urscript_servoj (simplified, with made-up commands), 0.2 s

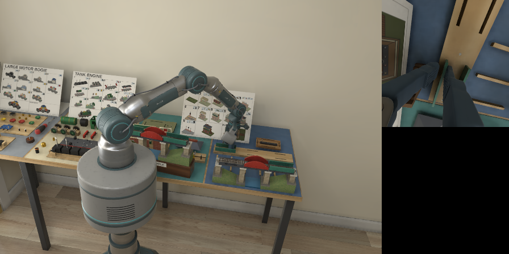R joints 69 66 67 0 47 -137, 284 -644 26, 0 0 -100, -93 37 0, 16. Torso joints 248. Base. Camera -1202 -16 1102, 83 -21 -52, -22 -97 5
servoj([1.1973, 1.1511, 1.1636, 0.0062, 0.8263, -2.3906])
rq_move(211)
set_torso([0.248])
set_base([0.000, 0.000, 0.0000])

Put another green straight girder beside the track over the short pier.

servoj([1.1962, 1.1514, 1.1615, 0.0052, 0.8287, -2.3888])
rq_move(255)
